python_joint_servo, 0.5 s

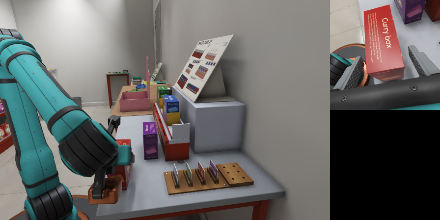R joints 36 -14 130 37 102 43, 375 -66 93, -8 79 -61, 99 11 0, 83. Camera 563 -544 399, -8 95 -29, 100 7 -2
arm.servo_j([0.626, -0.252, 2.270, 0.645, 1.783, 0.756])
arm.gripper.move(0.083)

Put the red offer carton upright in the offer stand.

arm.servo_j([0.631, -0.253, 2.273, 0.649, 1.780, 0.752])
arm.gripper.move(0.044)
